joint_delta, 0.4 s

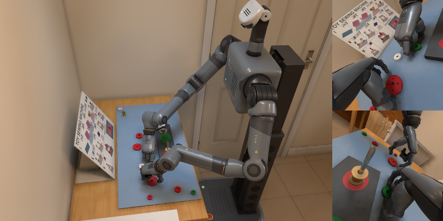R joints 32 12 -50 75 52 -55 -35, 520 80 7, 0 0 -100, 19 98 0, 17, tips 18 22 107, 26 69 108, 6 44 73, -13 40 65. L joints 3 43 -29 104 35 -49 7, 525 241 36, -1 1 -100, -90 44 2, 41, tips 17 -7 117, 27 -85 118, 6 -44 75, -13 -40 67. Torso joints 757. Base. Camera 542 1134 1181, -7 -78 -63, -100 8 2

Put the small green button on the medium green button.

R498509503526494484514484t501503499i500496499m500500496r500500496 L499500500501500500500499t500500500i500500500m500500500r500500500 B500500500
